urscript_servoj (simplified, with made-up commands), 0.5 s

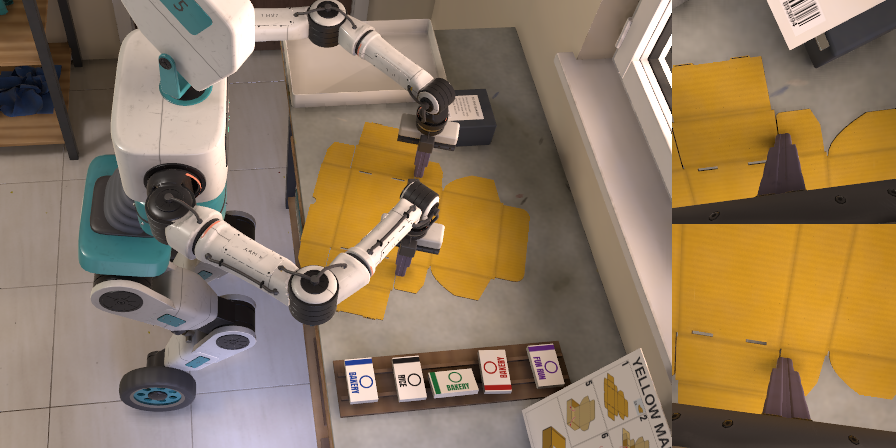R joints 93 39 -95 88 92 -87 -28, 514 -210 15, 0 0 -100, 97 -24 0, 0. L joints 92 7 -94 53 -86 87 -58, 583 58 15, 1 0 -100, 97 -24 1, 0. Torso joints 211. Base. Camera 204 -1147 1613, 9 55 -83, 100 -5 7
right: servoj([1.6220, 0.6811, -1.6558, 1.5315, 1.6144, -1.5223, -0.4808])
right: rq_move(255)
left: servoj([1.6001, 0.1256, -1.6473, 0.9314, -1.5080, 1.5225, -1.0050])
left: rq_move(255)
set_torso([0.211])
set_base([0.000, 0.000, 0.0000])

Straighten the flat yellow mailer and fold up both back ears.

right: servoj([1.6040, 0.5472, -1.6359, 1.2773, 1.6067, -1.5318, -0.8368])
left: servoj([1.6073, 0.2260, -1.6515, 1.0961, -1.5033, 1.5225, -0.7073])
set_torso([0.210])
set_base([0.000, 0.000, 0.0002])
